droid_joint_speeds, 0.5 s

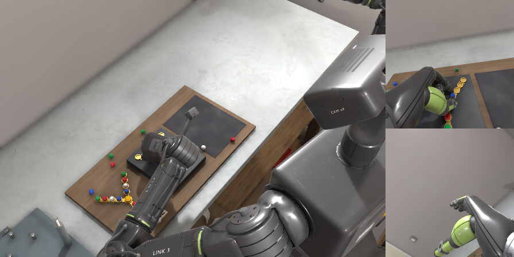R joints 40 36 34 133 -97 85 -86, 368 -256 489, 30 95 6, 95 -30 7, 96, tips 15 -12 123, 21 106 124, 4 106 125, -13 107 122, -28 104 102. L joints 45 40 -63 121 19 -82 103, 481 101 51, 20 -40 -89, -90 -44 0, 8, tips 15 -30 124, 15 -63 126, 7 -43 69, -10 -40 62, -21 -40 57. Torso joints 384. Camera -157 536 1093, 48 -41 -78, -65 -76 0

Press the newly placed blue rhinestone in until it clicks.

[0.00, 0.00, 0.00, 0.00, 0.00, 0.00, 0.00, 0.00, 0.000, 0.000, 0.000, 0.000, 0.000, 0.000, 0.000, 0.000, 0.000, 0.000, 0.000, 0.000, 0.000, 0.000, 0.000, 0.27, -0.25, -0.08, -0.13, 0.18, -0.55, -0.22, 1.00, 0.000, -0.013, 0.000, 0.003, 0.015, 0.000, -0.001, -0.002, 0.005, 0.000, 0.000, 0.002, -0.001, 0.000, 0.002, 0.000]
